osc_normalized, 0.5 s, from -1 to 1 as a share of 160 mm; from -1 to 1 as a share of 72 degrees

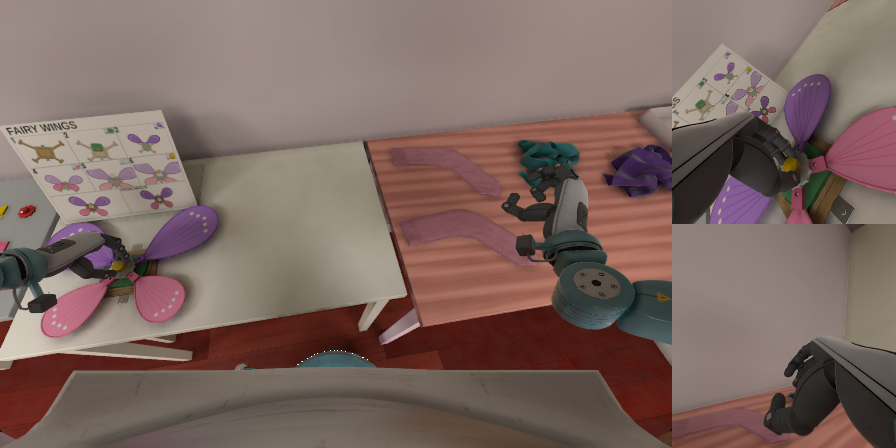R 468 -344 196, 79 20 -57, 55 -64 54, 17, tips 17 25 106, 17 70 108, 6 44 74. L 370 481 48, 0 0 -100, -98 18 0, 17, tips 14 -29 124, 24 -61 126, 6 -62 125. Base. Head 0 60. Camera 168 0 575, 50 0 -87, 0 -100 0

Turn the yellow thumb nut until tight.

[0.000, 0.000, 0.000, 0.000, 0.000, 0.000, 0.64, 0.000, 0.000, 0.000, 0.000, 0.000, 0.000, 0.000, 0.000, 0.000, 0.001, 0.003, 0.002, 0.001, -0.003, -0.776, 0.96, 0.000, 0.000, 0.000, 0.000, 0.000, 0.000, 0.000, 0.000, 0.000, 0.000, 0.000, 0.000, 0.000, 0.000]
